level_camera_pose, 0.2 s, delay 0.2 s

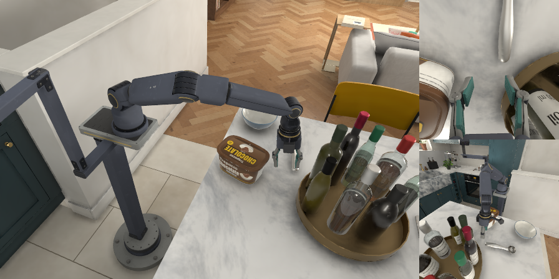R 272 680 625, 14 99 -2, 97 -14 -19, 56. Camera 746, 1 68 73, 100 -2 0
R568670406514599498597486481056

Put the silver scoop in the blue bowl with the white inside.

R573670411516598511597486481056
